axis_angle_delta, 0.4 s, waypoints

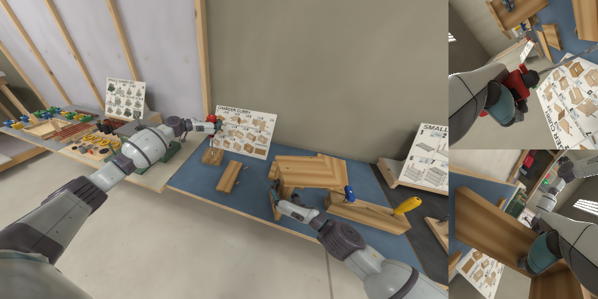R 669 -42 934, 93 36 2, -36 93 0, 11, tips 21 39 153, 29 70 154, 6 71 154. L 904 337 1041, 96 -26 -7, 26 96 -5, 0, tips 14 -51 143, 28 -40 132, 8 -41 98. Base. Head 22 38. Camera 201 32 1446, 73 29 -62, 37 -93 0

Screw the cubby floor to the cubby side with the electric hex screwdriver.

right position: -0.1 -0.3 0.0; rotation: -0.18 -0.13 -0.97 1.8; gripper: 0.0; thumb: -0.3 3.8 -1.7; index: 0.0 -2.6 -1.3; middle: 0.1 -1.3 -0.7
left position: -0.1 0.0 0.1; rotation: 0.33 0.94 0.00 0.4; thumb: 0.4 -2.5 -1.1; index: -0.1 0.5 -0.4; middle: 0.1 0.2 -0.5
base: 0.0 0.0 0.0
